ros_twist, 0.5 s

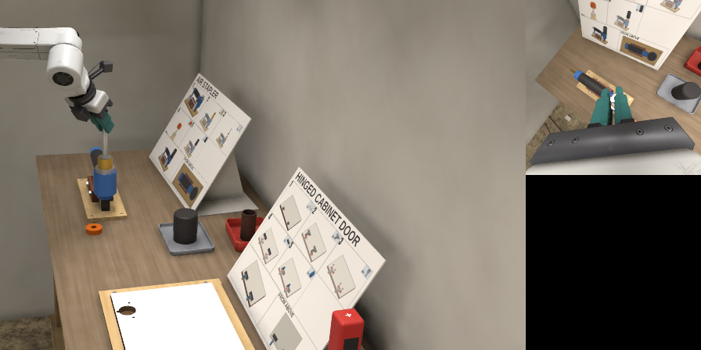R 754 289 245, 51 35 -79, 56 -83 0, 11. Base. Camera 243 -1468 909, 44 81 -39, 89 -45 7

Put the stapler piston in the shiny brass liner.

twist: {linear: {x: 0.000, y: 0.001, z: -0.081}, angular: {x: 0.00, y: 0.00, z: 0.00}}
gripper: {position: 0.000}
cmd_vel: {linear: {x: 0.000, y: 0.000}, angular: {z: 0.000}}
